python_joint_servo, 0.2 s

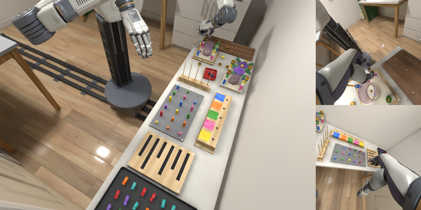R joints 91 46 -69 123 -114 97 -110, 504 -149 1088, 0 0 -100, 100 0 0, 96, tips 15 -12 123, 21 106 124, 4 106 125, -13 107 122, -28 104 102. L joints 107 52 -129 89 118 -101 -133, 430 385 909, -5 23 -97, 97 23 0, 12, tips 15 -28 125, 15 -66 125, 6 -43 74, -10 -40 66, -21 -39 60. Torso joints 674. Base. Camera 1014 -471 1517, -44 38 -81, 61 79 4
right.servo_j([1.581, 0.807, -1.211, 2.141, -1.996, 1.693, -1.914])
right.gripper.move(0.096)
right.move_thumb(0.015, -0.012, 0.123)
right.move_index(0.021, 0.106, 0.124)
right.move_middle(0.004, 0.106, 0.125)
right.move_ring(-0.013, 0.107, 0.122)
right.move_little(-0.028, 0.104, 0.102)
left.servo_j([1.862, 0.909, -2.248, 1.561, 2.065, -1.755, -2.325])
left.gripper.move(0.012)
left.move_thumb(0.015, -0.028, 0.125)
left.move_index(0.015, -0.066, 0.125)
left.move_middle(0.006, -0.043, 0.074)
left.move_ring(-0.010, -0.040, 0.066)
left.move_little(-0.021, -0.039, 0.060)
torso.move(0.674)
base.move(0.000, 0.000, 0.000)

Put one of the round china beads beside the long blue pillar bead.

left.servo_j([1.863, 0.910, -2.248, 1.562, 2.064, -1.755, -2.325])
left.gripper.move(0.007)
left.move_thumb(0.015, -0.033, 0.125)
left.move_index(0.015, -0.062, 0.125)
left.move_ring(-0.010, -0.041, 0.065)
left.move_little(-0.021, -0.039, 0.059)
